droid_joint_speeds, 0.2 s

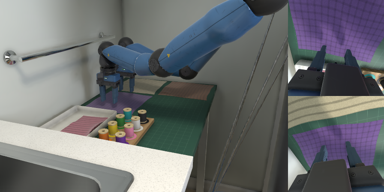R joints 6 29 86 0 -112 92, 599 -265 43, 4 0 -100, -99 13 -4, 51. L joints -31 50 49 -1 -96 -67, 623 -102 44, 5 0 -100, -99 13 -5, 51. Torso joints 583. Base. Camera 180 846 437, 26 -90 -35, -96 -27 -3

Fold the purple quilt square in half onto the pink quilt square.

[0.06, 0.06, -0.23, 0.00, 0.01, -0.06, 0.46, -0.01, 0.32, -0.74, 0.11, 0.23, 0.02, 0.46, 0.000, 0.000, 0.000, 0.00]
